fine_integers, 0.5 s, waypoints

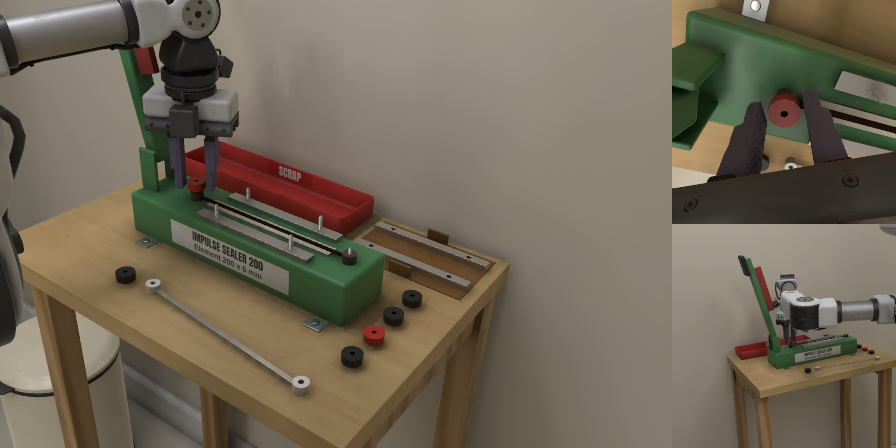R 728 174 91, 0 0 -100, 35 -94 0, 31. Base. Camera 76 -327 487, 79 36 -49, 43 -90 5
72781,17384,9146,-30900,-5628,20,3072,0,0,0

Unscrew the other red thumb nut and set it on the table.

72775,17350,9119,-29728,10088,17,3072,5,24,1
